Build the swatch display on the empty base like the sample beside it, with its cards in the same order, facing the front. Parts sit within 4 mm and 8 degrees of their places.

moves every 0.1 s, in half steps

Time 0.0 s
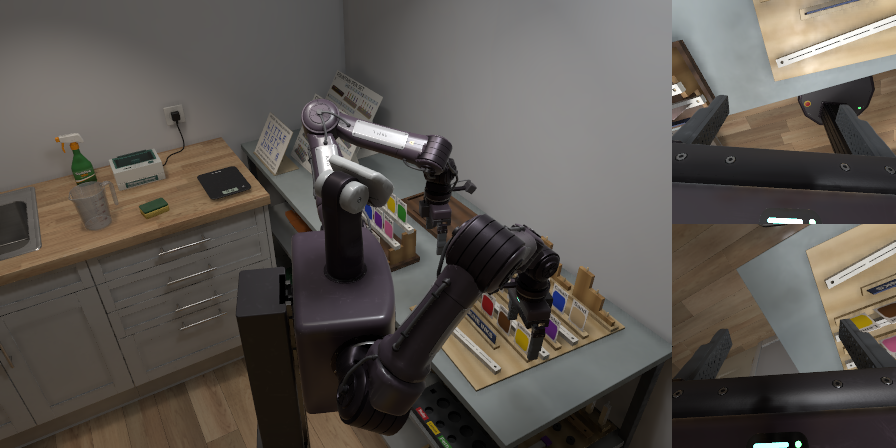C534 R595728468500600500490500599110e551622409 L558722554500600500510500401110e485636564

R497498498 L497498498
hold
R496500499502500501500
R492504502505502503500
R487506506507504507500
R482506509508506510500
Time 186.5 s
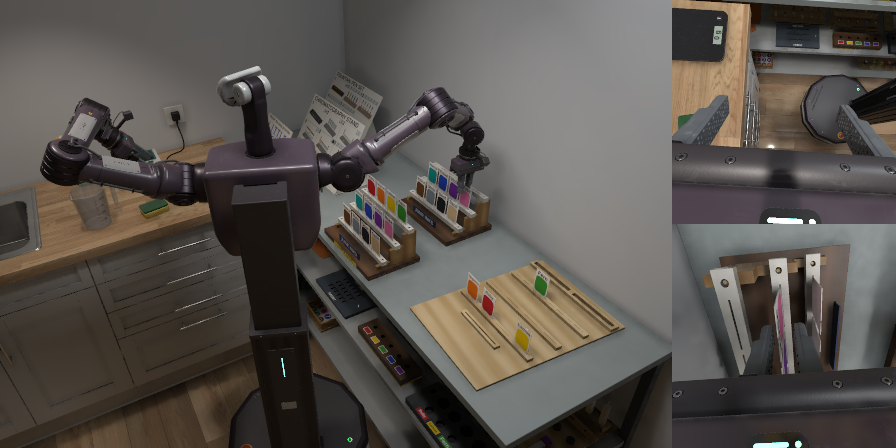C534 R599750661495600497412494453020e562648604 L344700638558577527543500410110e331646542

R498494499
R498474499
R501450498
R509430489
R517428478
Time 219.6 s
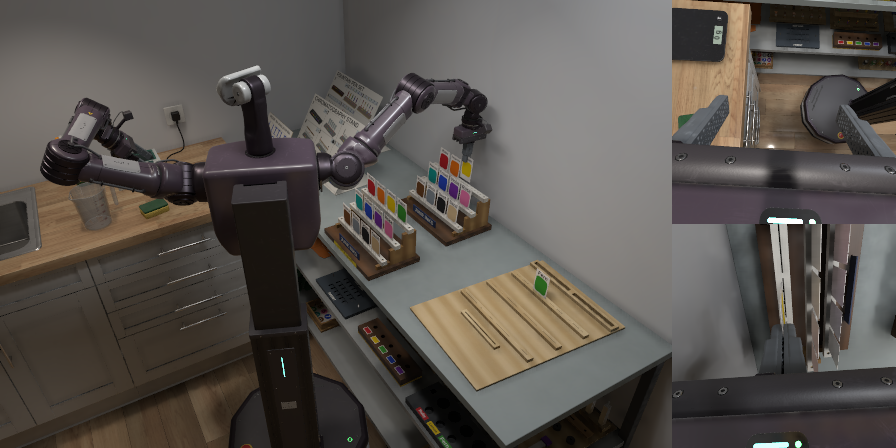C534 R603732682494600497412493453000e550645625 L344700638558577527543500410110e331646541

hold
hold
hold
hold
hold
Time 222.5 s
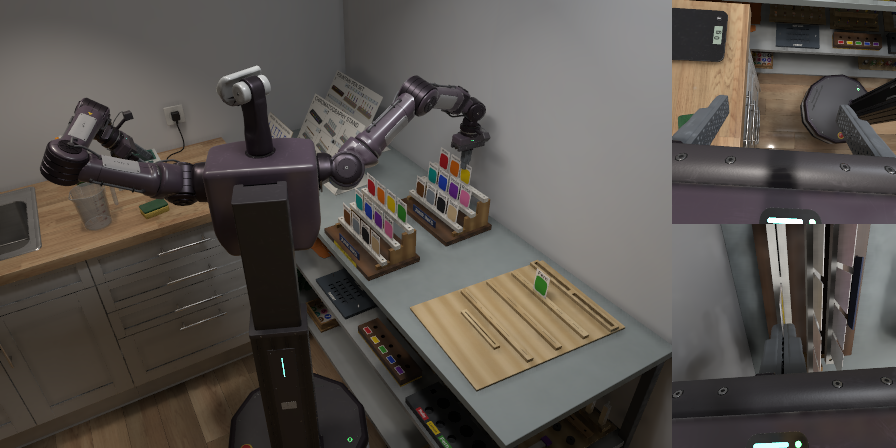C534 R602738681495600497412494453002e552646624 L344700638558577527543500410110e331646541

hold
hold
hold
R499486497
R501466498
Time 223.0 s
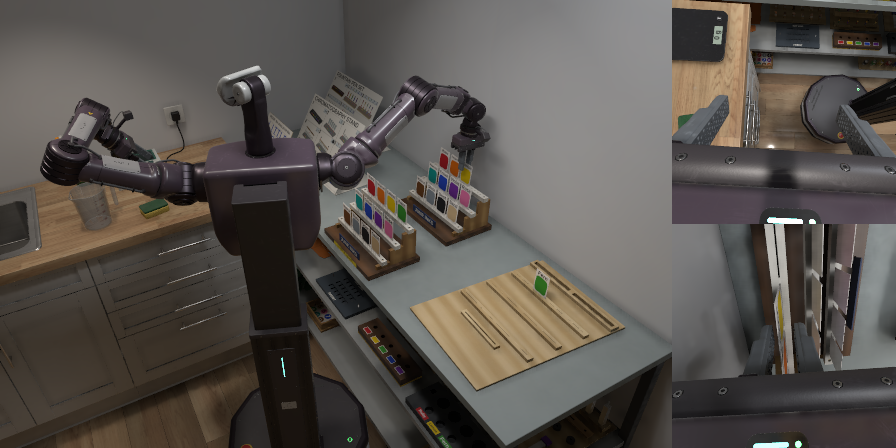C534 R602738681494600497412493453020e552646624 L344700638558577527543500410110e331646541

R506454487
R513454463501502498500
R519470438
R527496417e509474451
R531516403500502500500
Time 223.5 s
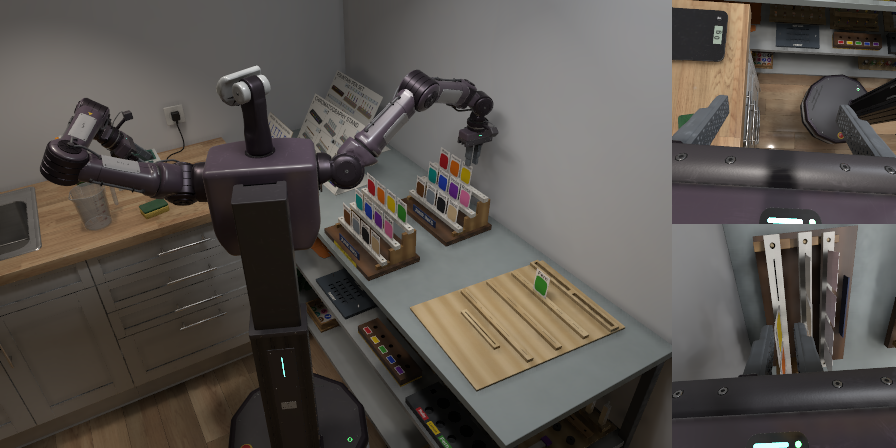C534 R607730669495600498412494454020e552639615 L344700638558577527543500410110e331646541

R531520403501502498500
R530520405
R528520403499502497500
R528518403
R528518403
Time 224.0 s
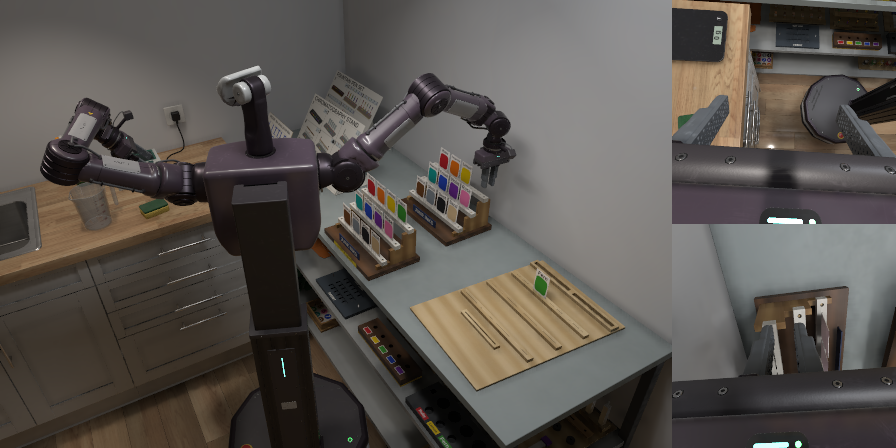C534 R615736643496600498411496455020e556637599 L344700638558577527543500410110e331646542

R529518402501502498500
R529520402
R531518403e502502468
R530518405498502499500
R528518403499502497500
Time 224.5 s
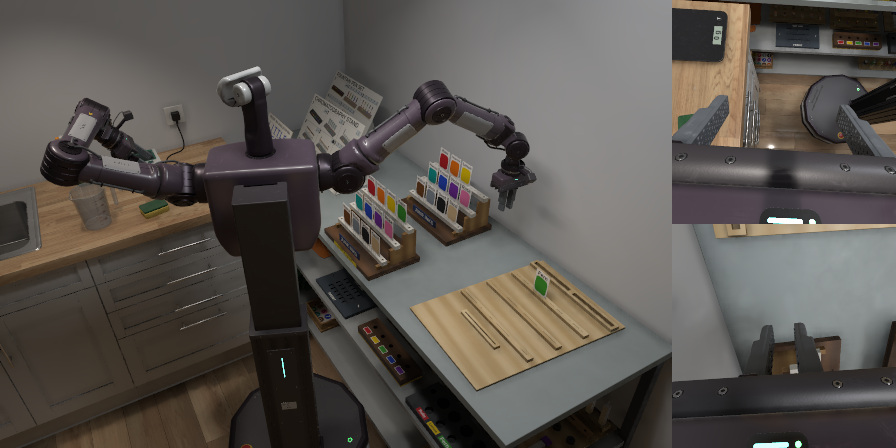C534 R624741616497600499410497456020e558637588 L345700638558577527543500410110e331646542

R528518403
R529518402501502498500
R531518403
R530518405499502497500
R530518405499502497500
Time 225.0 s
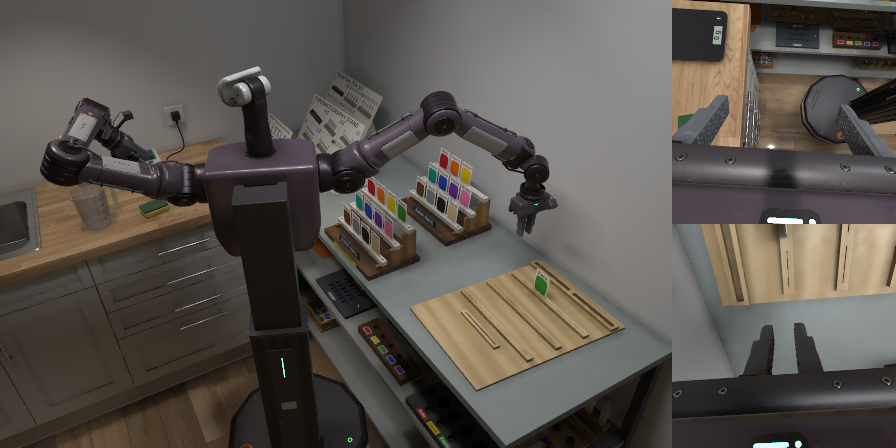C534 R633747589499600499409499458020e561641579 L345700638558577527543500410110e331646542

R529520406501502498500
R528522408501502498500
R522528423
R514534450
R509536472
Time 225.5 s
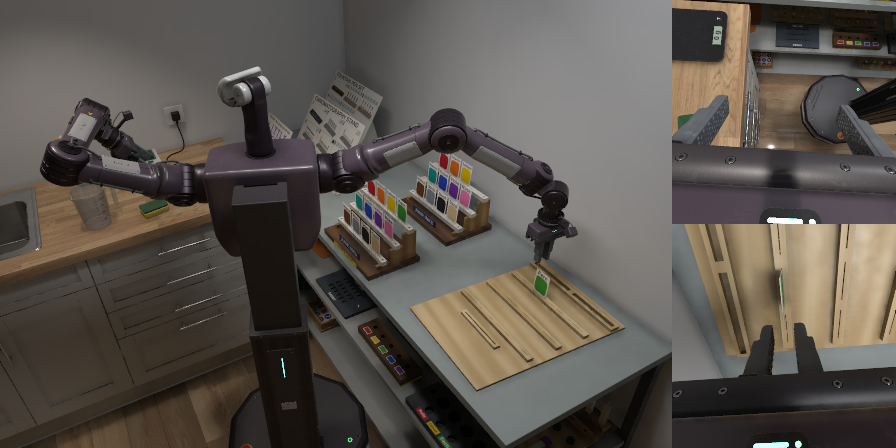C534 R640755568499600500409499459020e565651572 L345700638558577527543500410110e331646542

R503534488
R501524496
R497510498
R497500498
hold
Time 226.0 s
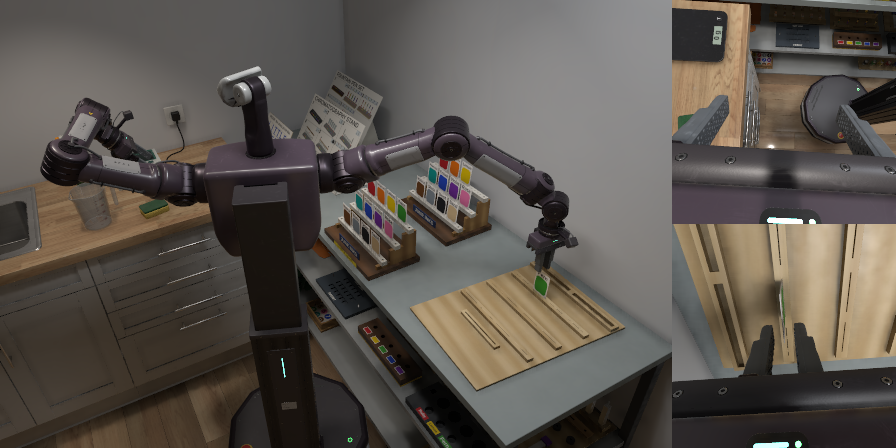C534 R640761566499600500409499459020e567654571 L345700638558577527543500410110e331646542

R498498499
R498506499
R498522499
R498532499
R498534499501500498500
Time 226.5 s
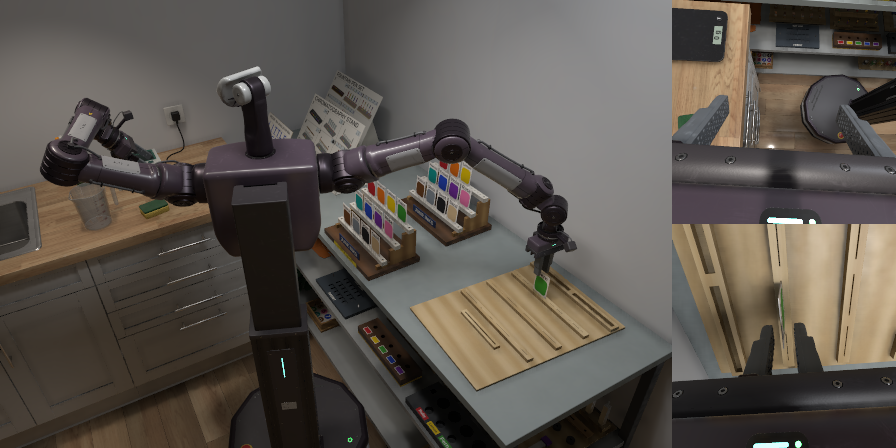C534 R640765566499600500409499459020e568657571 L344700638558577527543500410110e331646542

R498526499
hold
R498500499
R498498499500500500480
hold
hold
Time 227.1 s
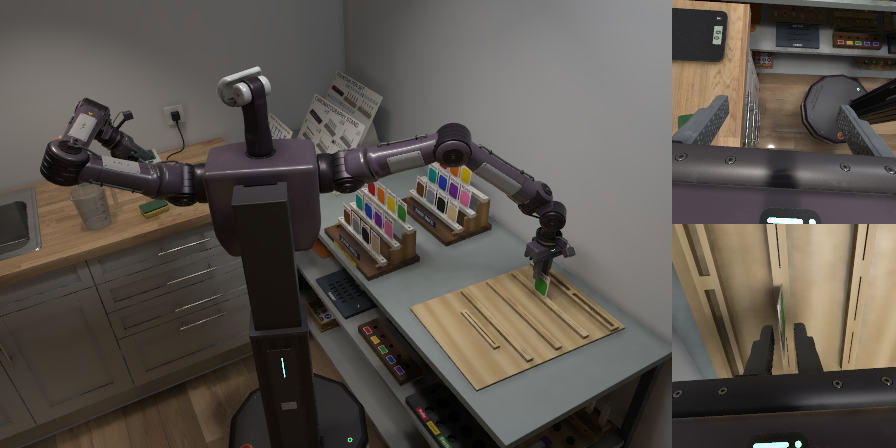C534 R640769566500600500409500459020e569659571 L344700638558577527543500410110e331646542

hold
hold
hold
R498494499
R498476499
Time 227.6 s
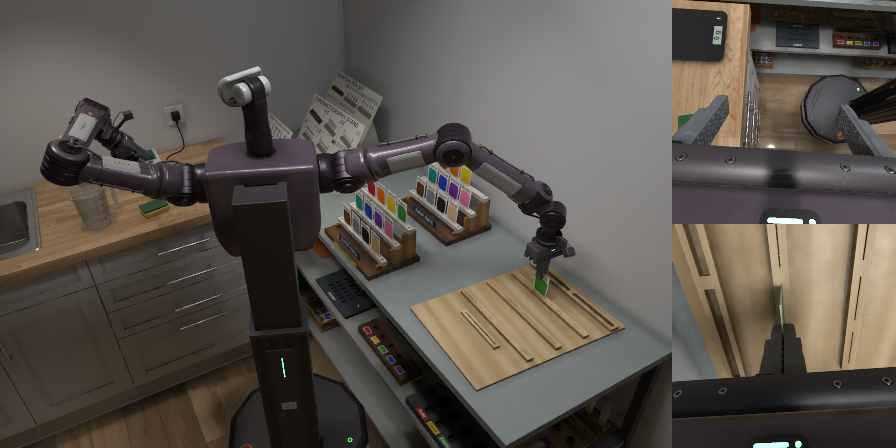C534 R640768566500600500409500459000e569659571 L345700638558577527543500410110e331646542

R497458505
R490446529
R481444557
R473452580499498502500
R471462594
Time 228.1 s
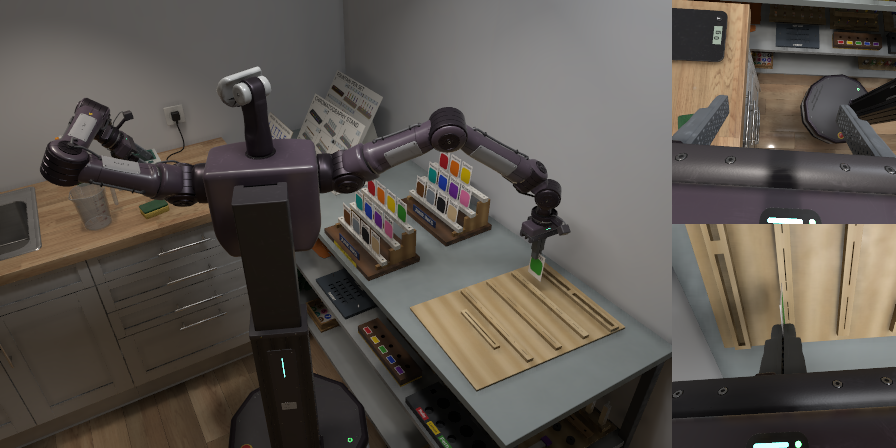C534 R637755578500600500409500458000e564648574 L344700638558577527543500410110e331646542

R472468597499498502500e487466537
R471468594
R471466594501498503500
R471466594501498503500
R471466594
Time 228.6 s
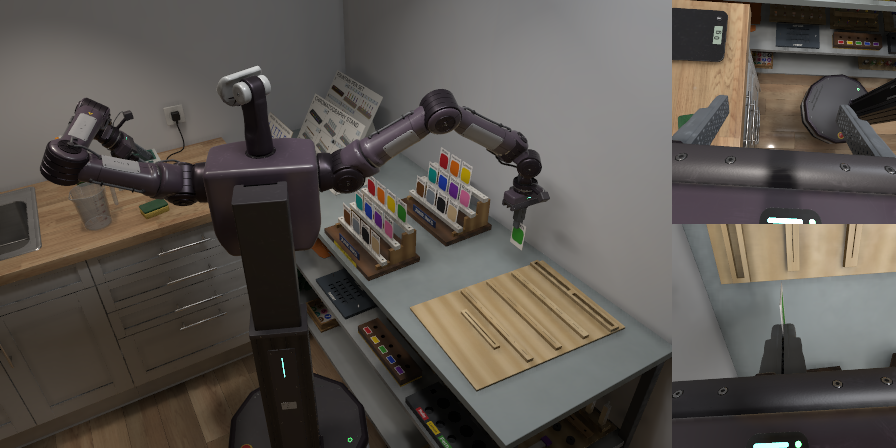C534 R629747605498600499410498457000e561641584 L344700638558577527543500410110e331646542

R471464594499498502500
R471466594
R471466594501498503500
R472466592
R472466592
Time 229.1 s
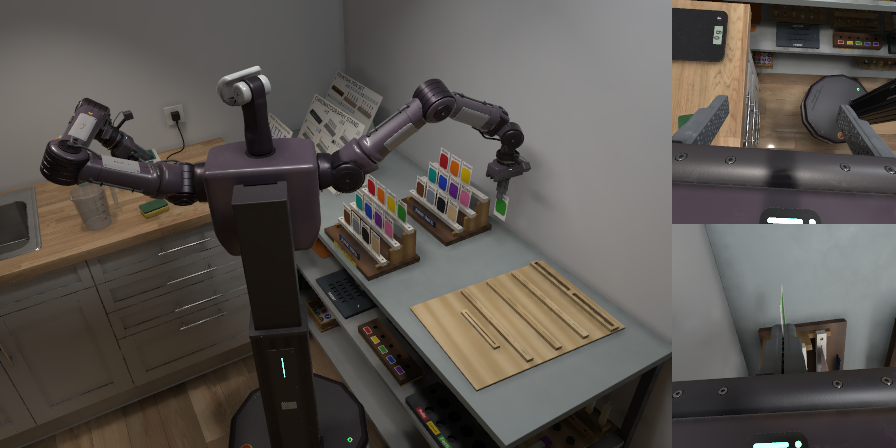C534 R621737632497600498411496455000e558638594 L344700638558577527543500410110e331646542

R471466594499498502500
R471464594
R471466594501498503500
R472470589
R476484575500498500500
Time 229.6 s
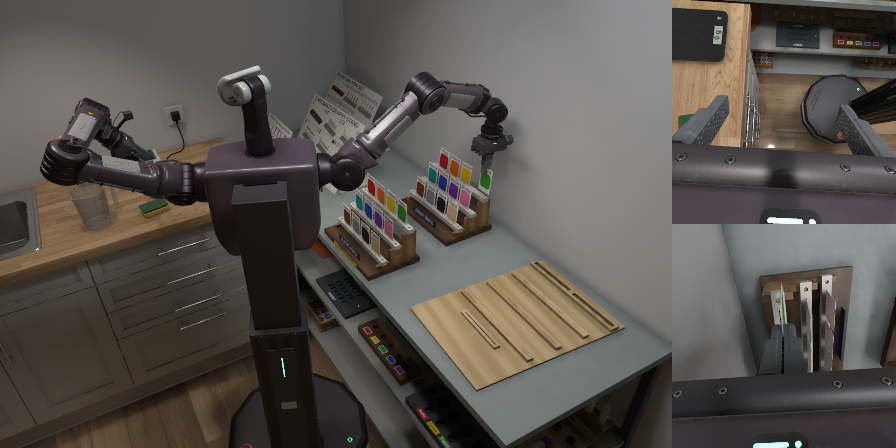C534 R613729659495600497411494454000e554639610 L344700638558577527543500410110e331646542

R482500560500498500500
R490518534
R495528511502500501500
R500518500
R501504498
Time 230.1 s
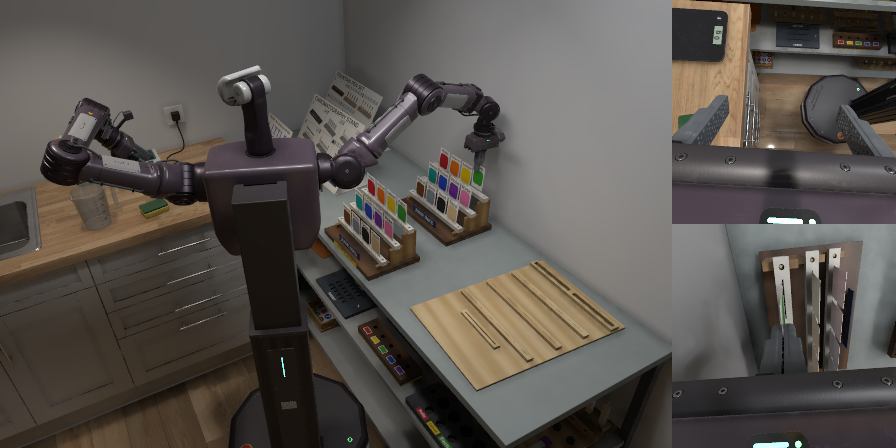C534 R611733668495600497412494453000e554643616 L344700638558577527543500410110e331646541

hold
R497498498
hold
R496500495
R494504494
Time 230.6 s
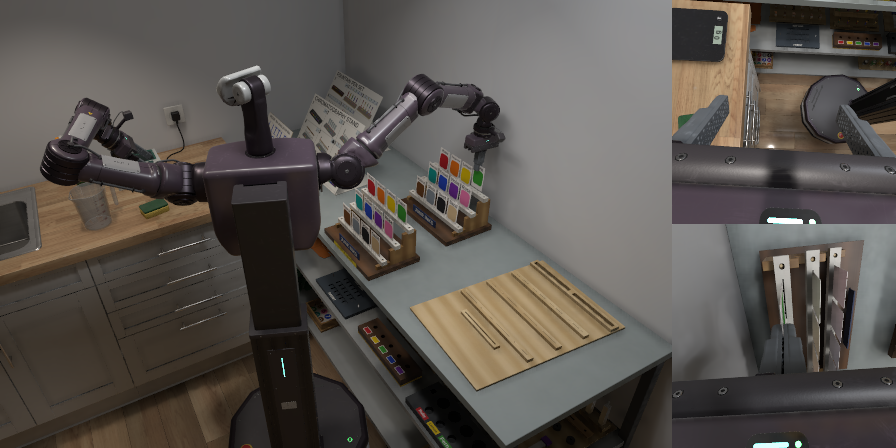C534 R611733668495600497412494453000e554642616 L344700638558577527543500410110e331646541

R494506494
R498506496
R499506497
R499508497
R498508496
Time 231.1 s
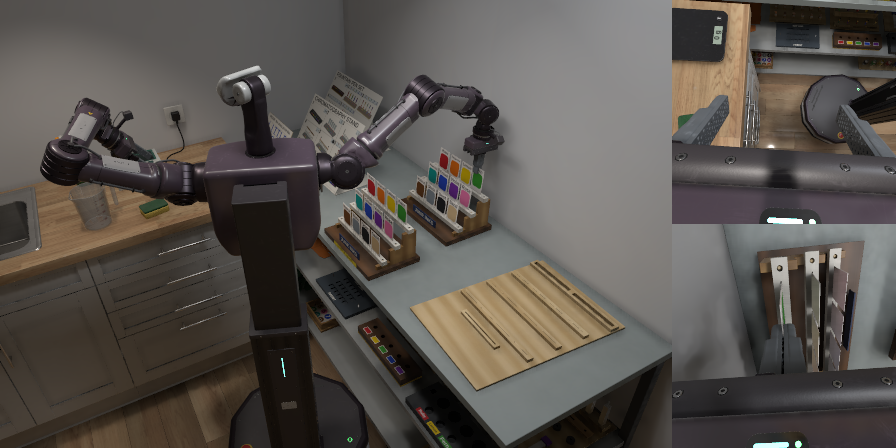C534 R610735667495600497412494453000e555643615 L344700638558577527543500410110e331646541

R498508496
R497508498
R495508497
R495508497
R496508495e497500505
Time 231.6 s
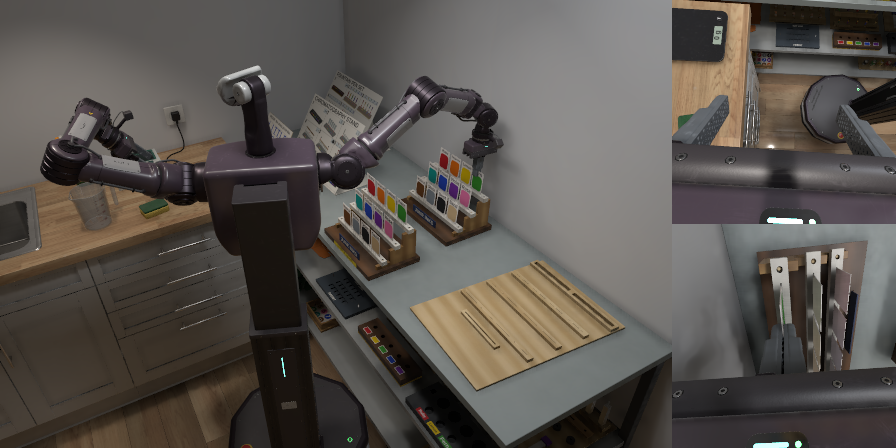C534 R610738667495600497412495453000e556644615 L344700638558577527543500410110e331646541

R498504496
R498502496499500502500
hold
hold
R499498497500500500500
hold
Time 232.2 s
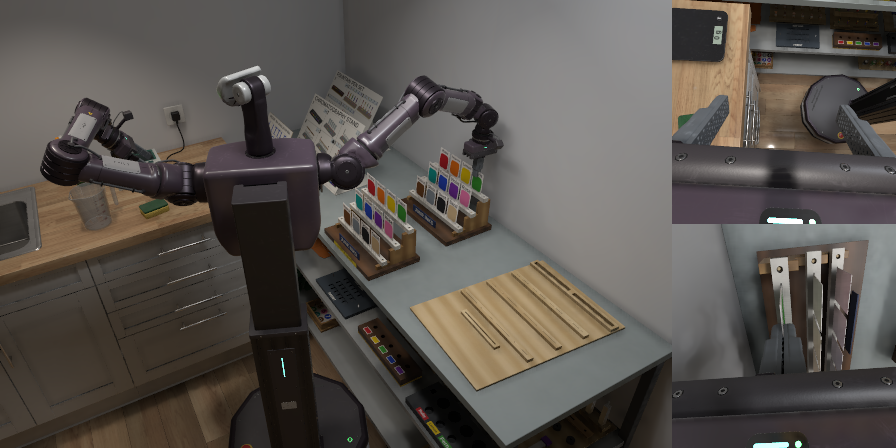C534 R610738667495600498412495453000e555643615 L344700638558577527543500410110e331646542

hold
hold
R499498497500500500520
hold
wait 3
R498498499
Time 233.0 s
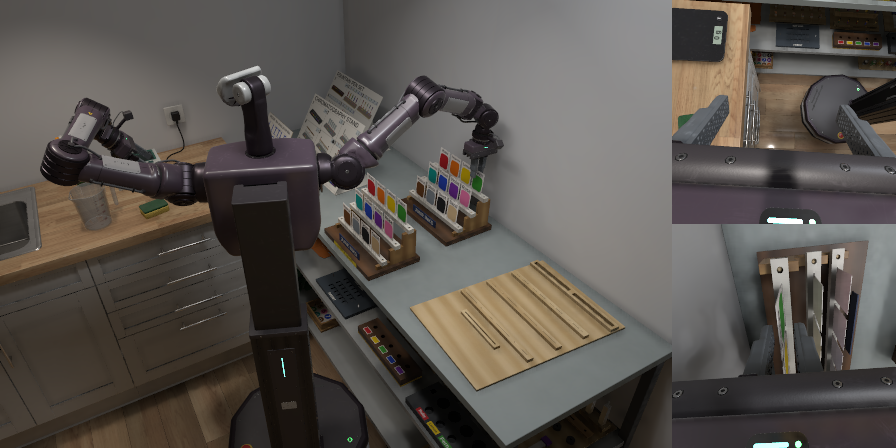C534 R610738667495600498412495453020e555644615 L344700638558577527543500410110e331646541

R498490499
R498470496499500502500
R499456483499500502540
R499456454501500498540
R499466422501500498540
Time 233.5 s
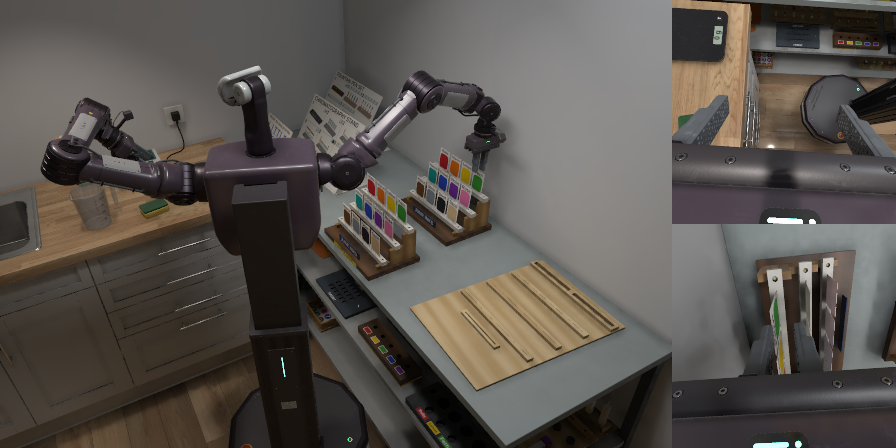C534 R610730661495600498412495453022e553639612 L344700638558577527543500410110e331646541

R497482400501500498540
R498494388501500498540
R498500388502500497540
R498502391501500496540e483472428
R498500391499500497537e479478433
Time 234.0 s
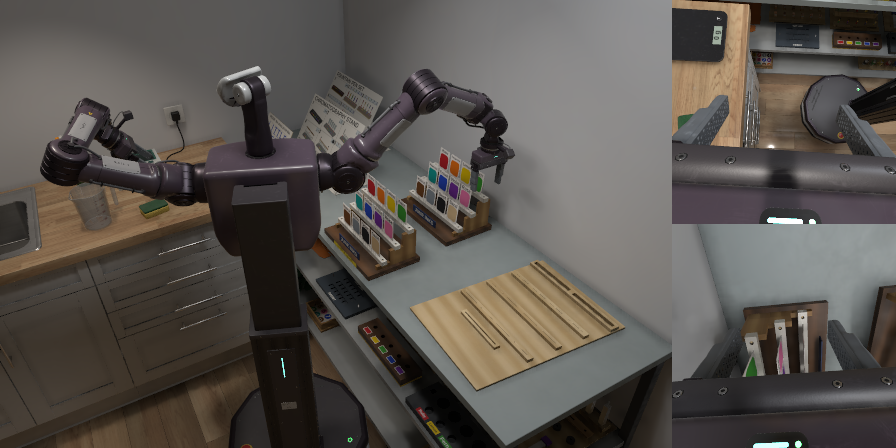C534 R610729631498600499412498453095e551630589 L345700638558577527543500410110e331646542

R498498391501500498500e488492420
R498500391501500498500e493504409
R498500398499500497500e494510415
R498500420e494512433
R499500447e494508458
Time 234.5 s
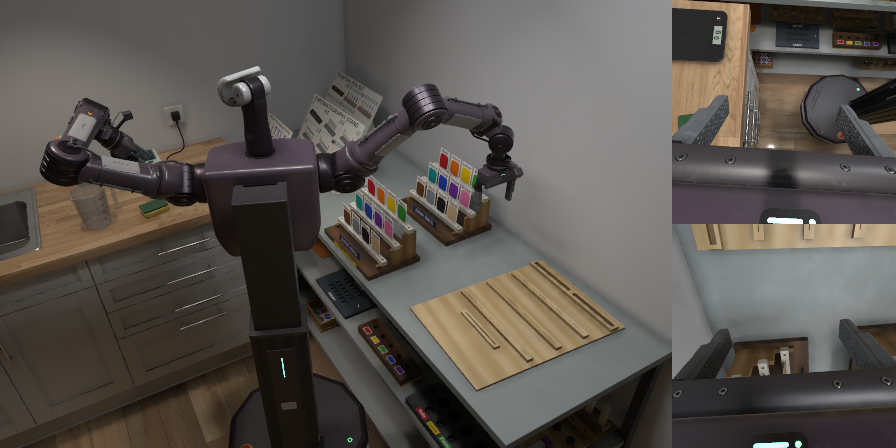C534 R609729605500600500412500453110e549630566 L344700638558577527543500410110e331646542

R498500477500500500500
hold
hold
hold
hold
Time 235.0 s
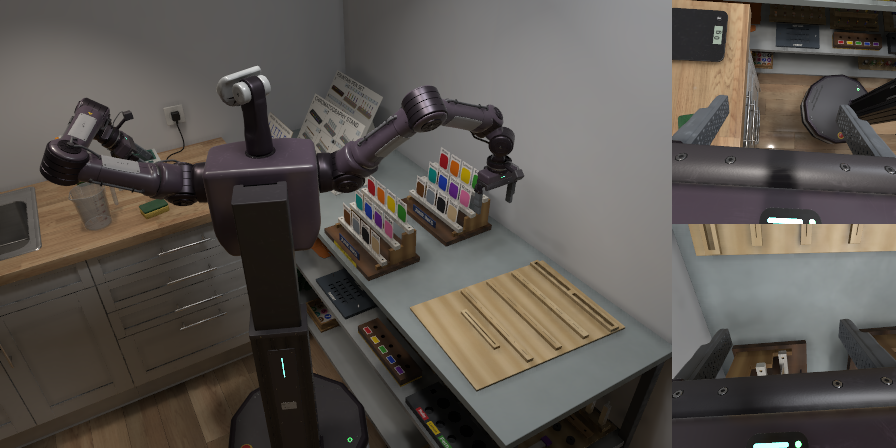C534 R609729604500600500412500453110e549631564 L344700638558577527543500410110e331646542

hold
hold
hold
hold
hold
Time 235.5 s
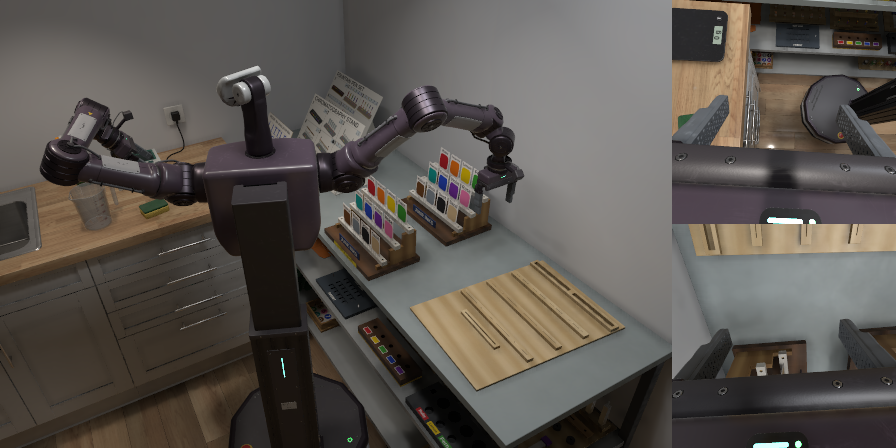C534 R609729604500600500412500453110e549631564 L344700638558577527543500410110e331646542

R499500497
hold
hold
hold
hold
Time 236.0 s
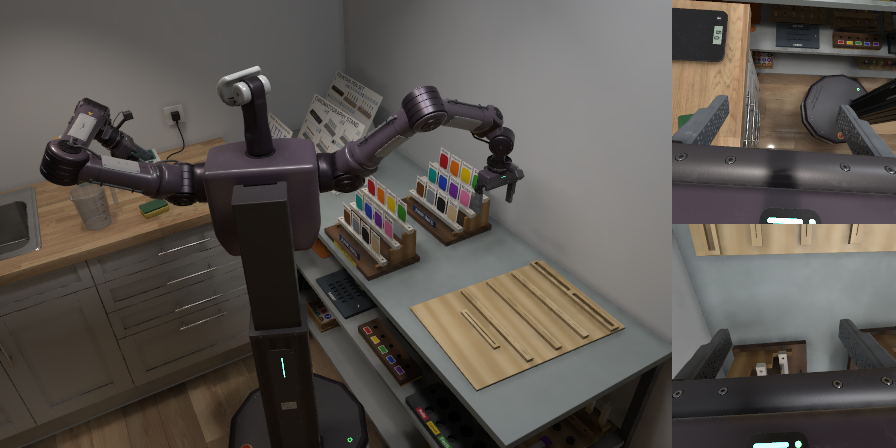C534 R609729604500600500412500453110e549631564 L344700638558577527543500410110e331646542

done
